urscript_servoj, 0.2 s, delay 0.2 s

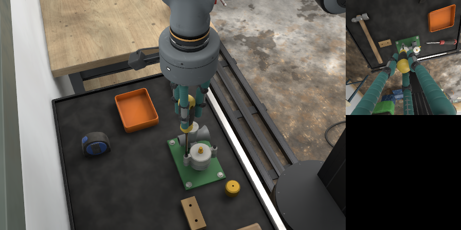R joints -31 36 58 34 -35 106 113, 690 32 1211, 0 -2 -100, 48 -88 2, 31. Torso joints 984. Base. Camera 850 456 1775, -18 -60 -78, -95 32 -2
servoj([-0.5425, 0.6285, 1.0199, 0.5985, -0.6032, 1.8425, 1.9788])
rq_move(193)
set_torso([0.984])
set_base([0.000, 0.000, 0.0000])

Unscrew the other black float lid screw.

servoj([-0.5521, 0.6395, 1.0144, 0.6473, -0.5736, 1.7787, 1.6750])
rq_move(253)
set_base([0.000, 0.000, -0.0001])
